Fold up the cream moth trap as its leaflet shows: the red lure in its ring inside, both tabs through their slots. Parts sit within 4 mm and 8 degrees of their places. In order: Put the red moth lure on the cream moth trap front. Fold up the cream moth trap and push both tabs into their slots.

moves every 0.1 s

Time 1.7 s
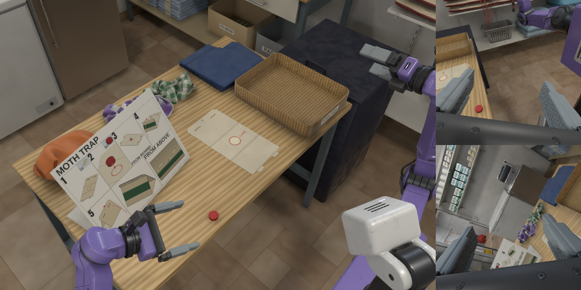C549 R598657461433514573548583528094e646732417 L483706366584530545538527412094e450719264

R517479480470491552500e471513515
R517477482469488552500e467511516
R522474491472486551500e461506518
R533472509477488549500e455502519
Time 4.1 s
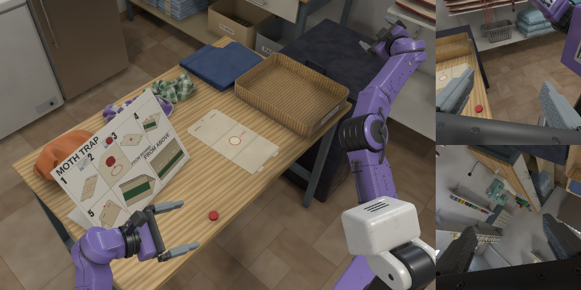C549 R626681533487529595437572470094e587676412 L483706366584530545538527412094e450719264

R473464495501495486500e502478481
R479468495502496487500e502482483
R483472495503497490500e501486486
R488479496502498492500e501490490
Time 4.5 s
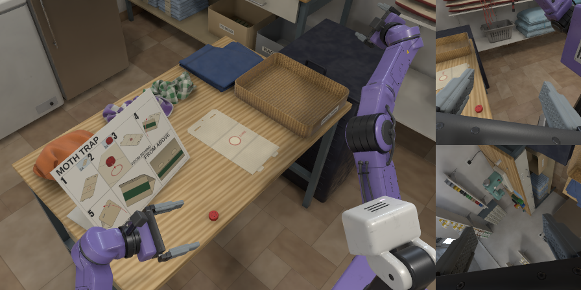C549 R619671532487529595449580469094e588670406 L483706366584530545538527412094e450719264

R492486497502499495500
hold
R499498499
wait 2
R499500500
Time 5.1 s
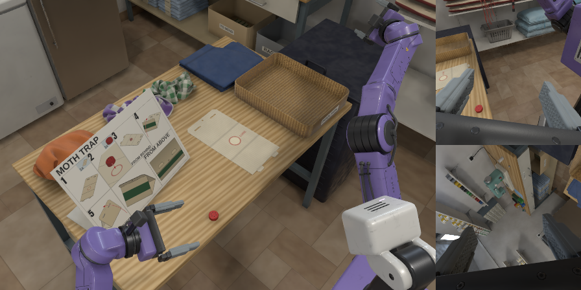C549 R617668531488528595452582470094e588668404 L483706366584530545538527412094e450719264

R496503501499499502500
R490510504499497506500
R482518507498495511500
R473527510498493518500
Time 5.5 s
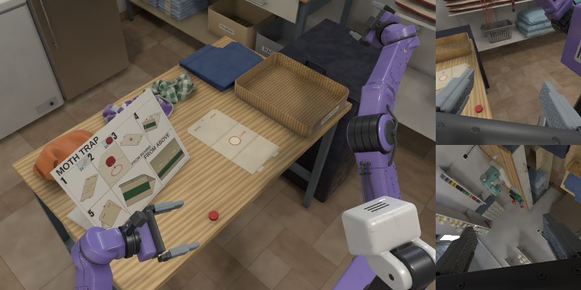C549 R613672532482528594447578467094e588669405 L483706366584530545538527412094e450719264

R464534512497490524500
R454539513496489530500
R446542512495487535500
R439542509495486541500
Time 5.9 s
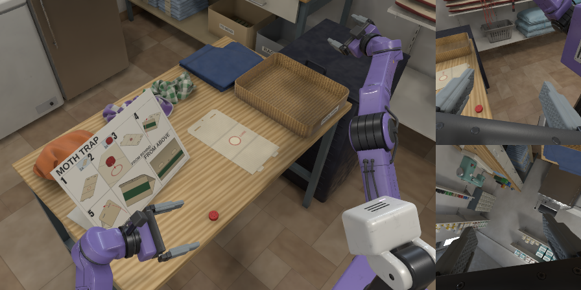C549 R598685537462523590429555456094e590671408 L483706366584530545538527412094e450719264

R434539506494486547500
R432534503493487553500
R433527500492488557500
R437521497492489561500e513514514
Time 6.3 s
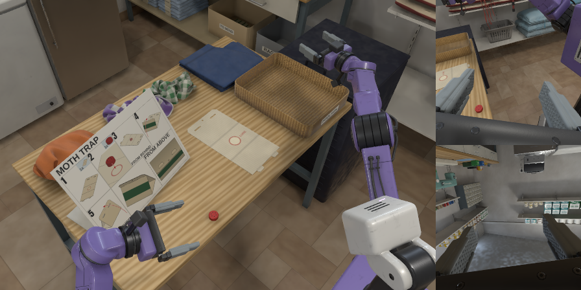C549 R576696538442500582418503442094e592675412 L483706366584530545538527412094e450719264

R443514495491491565500e515515514
R452508493490493568500e516515513
R463504493488496571500e514516513
R473502493486499572500e513515512
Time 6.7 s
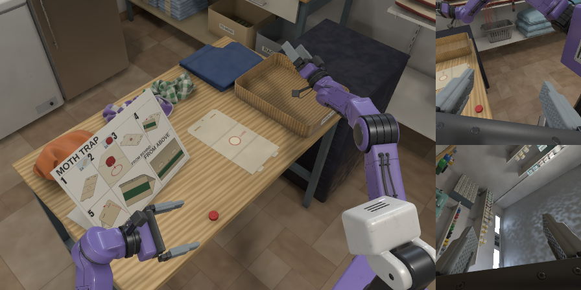C549 R560699536451466580446440441094e597680416 L483706366584530545538527412094e450719264

R483504493484502572500e513514511
R491508492482504571500e514514510
R497514491480506569500e514513508
R499520489477507567500e515513508
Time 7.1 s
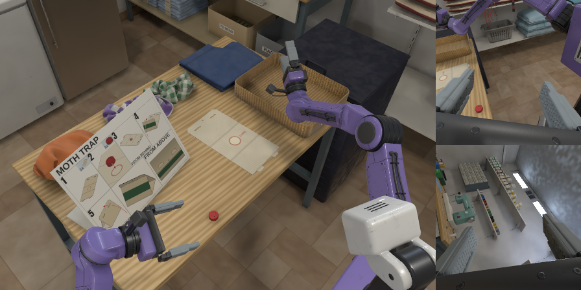C549 R557701534483457589501410457094e602684420 L483706366584530545538527412094e450719264

R499525487475508565500e515512507
R496528483473509562500e515511506
R492529478472509558500e515511505
R487527474472508554500e515510504
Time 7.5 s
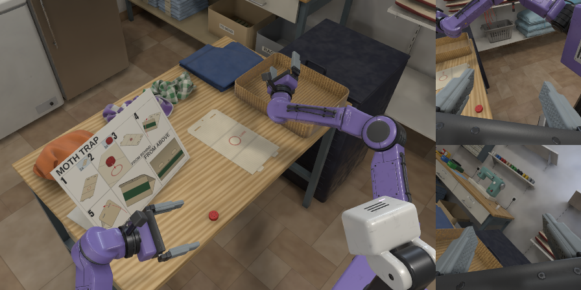C549 R556711527517491598567428482094e607688422 L483706366584530545538527412094e450719264

R483524470472506549500e515509504
R480518468473505544500e515508503
R479513467474503539500e514507502
R479507467477502534500e513506501
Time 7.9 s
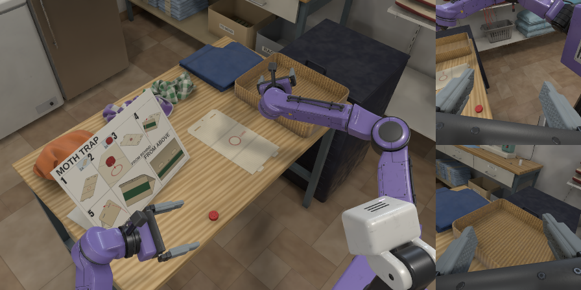C549 R549717517517531594594467494094e612691423 L483706366584530545538527412094e450719264

R479502469479501529500e511505501
R481498472482500525500e509504501
R485497476485500520500e508504501
R488497481489500515500
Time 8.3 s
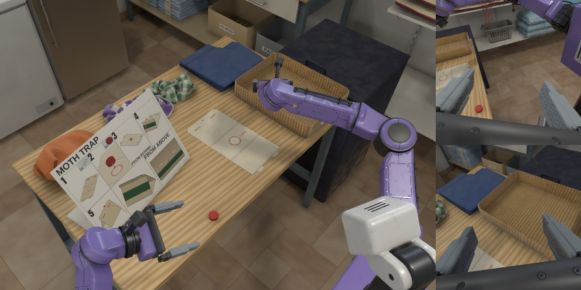C549 R543717508505552585600494498094e615693423 L483706366584530545538527412094e450719264

R492497486492500510500
hold
hold
hold
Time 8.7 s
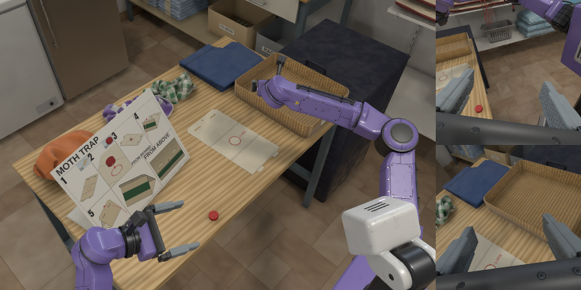C549 R542716505502557582600500498094e616693423 L483706366584530545538527412094e450719264

hold
R496504492499497500500
R491509482499494500496
R484516468499490499500
R479522458498487499497
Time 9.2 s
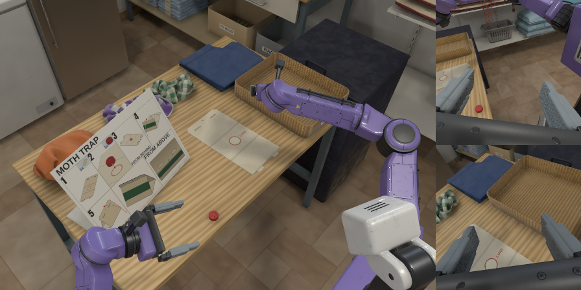C549 R539719500497558582600500503090e618694423 L483706366584530545538527412094e450719264

R475526450498485499500
R473528446497483499497
R472529444497482499500
R472530443497482499497
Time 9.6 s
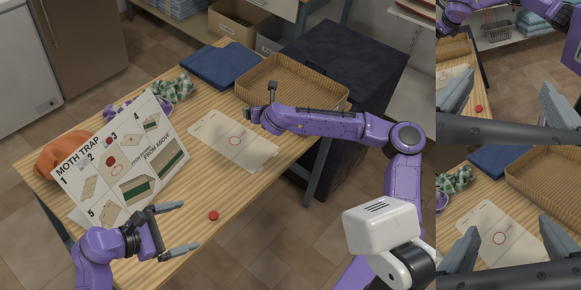C549 R531727483484560579598499522084e622696423 L483706366584530545538527412094e450719264

R472531443497482499500
R472531443497483499497
R472531443497483499500
R472531442497482498497
